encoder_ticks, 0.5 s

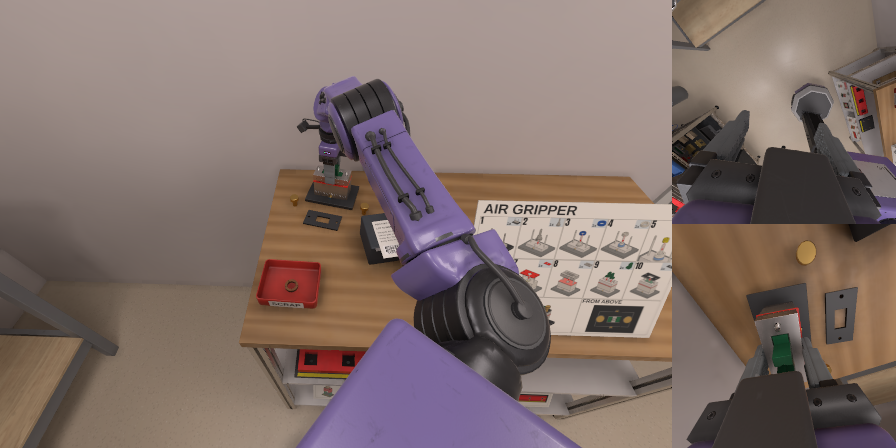R joints 111 26 -26 50 38 -71 133, 549 -585 89, 0 0 -100, -42 91 0, 48. L joints 170 -8 -42 82 53 -118 1, 403 426 509, 0 0 -100, 0 -100 0, 94. Torso joints 807. Base. Head -50 49. Camera 100 -60 670, 41 -50 -76, -77 -64 0
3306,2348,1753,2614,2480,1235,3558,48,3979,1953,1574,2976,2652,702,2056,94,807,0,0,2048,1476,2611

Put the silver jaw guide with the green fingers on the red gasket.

3301,2349,1754,2609,2481,1233,3560,62,3979,1952,1574,2976,2652,702,2056,94,807,0,0,2048,1477,2611
